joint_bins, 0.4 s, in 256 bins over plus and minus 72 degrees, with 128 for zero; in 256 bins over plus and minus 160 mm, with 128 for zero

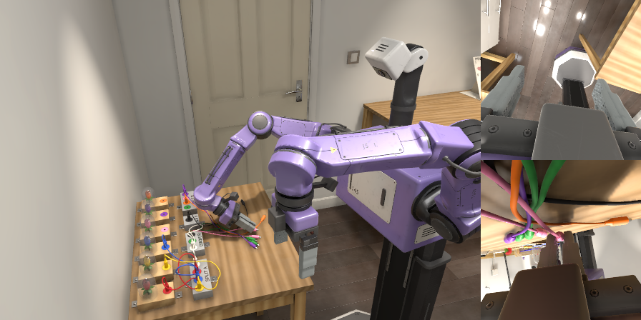R joints 109 37 28 77 15 -109 69, 419 -268 31, -69 40 -61, -50 -87 0, 10. L joints 158 16 19 73 14 -109 48, 532 249 381, 0 0 -100, 0 -100 0, 94. Torso joints 759. Base. Camera 798 718 882, -30 -83 -47, -93 36 -6

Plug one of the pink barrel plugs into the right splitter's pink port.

156 138 122 140 95 143 122 1 127 128 128 127 128 128 128 255 128 128 128 128
